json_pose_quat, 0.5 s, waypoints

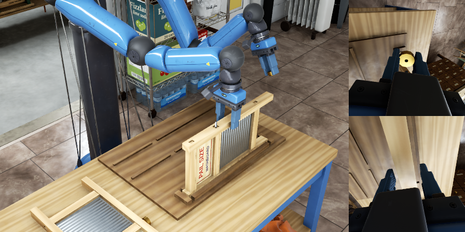R 681 25 221, 0 0 -100, 100 10 0, 50. L 568 360 237, 48 4 -88, 88 -8 47, 29. Base. Camera 1513 -850 1055, -65 51 -56, 63 78 -1
{"right": {"position": [0.681, 0.025, 0.221], "rotation": [0.001, 0.672, 0.740, 0.000], "gripper": 0.050}, "left": {"position": [0.568, 0.360, 0.237], "rotation": [0.155, 0.709, 0.661, 0.192], "gripper": 0.029}, "base": [0.000, 0.000, 0.000]}

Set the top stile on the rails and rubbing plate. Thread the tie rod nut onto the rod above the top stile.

{"right": {"position": [0.682, -0.012, 0.255], "rotation": [-0.024, 0.701, 0.710, 0.062]}, "left": {"position": [0.611, 0.267, 0.253], "rotation": [0.235, 0.664, 0.695, 0.140], "gripper": 0.019}}
